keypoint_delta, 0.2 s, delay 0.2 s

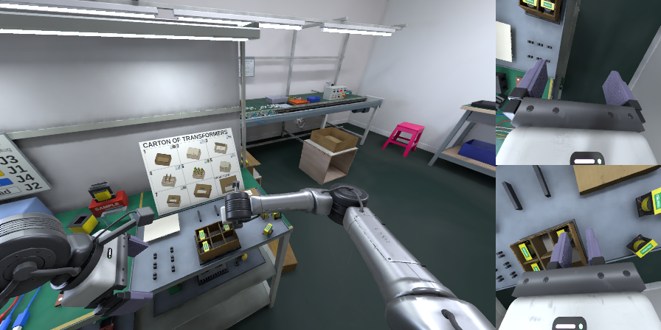R -51 514 413, -13 87 48, 97 0 25, 26. L -217 356 154, 33 91 25, 49 6 -87, 94. Base. Camera 609, 0 55 83, 100 0 0

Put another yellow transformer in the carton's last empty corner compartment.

R551500497563504518562503468 L500500500
